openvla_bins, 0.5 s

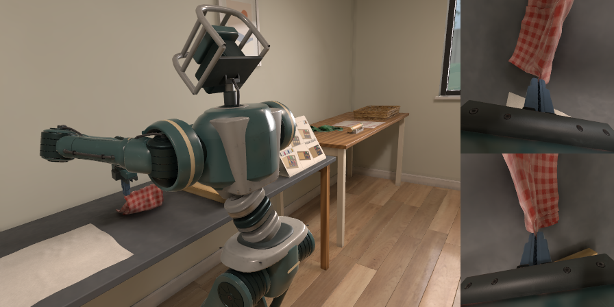R -308 125 1312, -15 91 39, -72 -37 59, 3. L -417 154 1201, -8 88 47, 74 37 -57, 2. Base. Camera 1336, -8 -97 -25

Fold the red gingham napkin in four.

155 164 114 120 131 120 4 155 165 114 120 132 120 5 128 128 128
